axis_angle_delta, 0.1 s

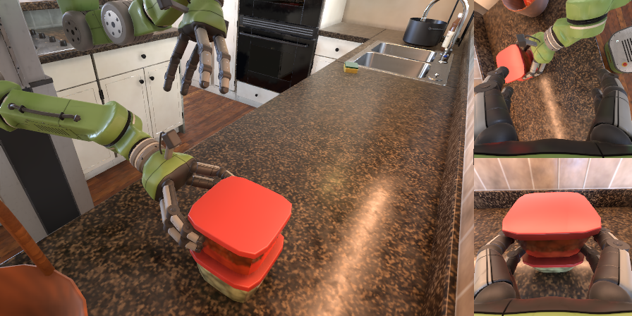R 758 -4 1015, 95 2 -32, 3 -100 0, 108, tips 18 -63 148, 18 61 147, -18 53 147, -18 -55 147. L 605 109 1161, 19 -49 -85, -89 28 -36, 126, tips 19 77 145, 18 -77 144, -18 -78 144, -18 77 144. Camera 949 -251 1354, -45 68 -58, 81 58 5

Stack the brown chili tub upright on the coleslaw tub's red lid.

right position: 0.0 0.0 -0.5; rotation: 0.56 -0.83 0.06 0.5; gripper: 9.4; thumb: 0.0 3.3 0.1; index: 0.0 -5.4 -0.5; middle: 0.0 -3.8 -0.5; ring: 0.0 3.9 -0.4
left position: 0.0 0.0 0.0; index: 0.0 0.0 0.0; ring: 0.0 0.0 0.0
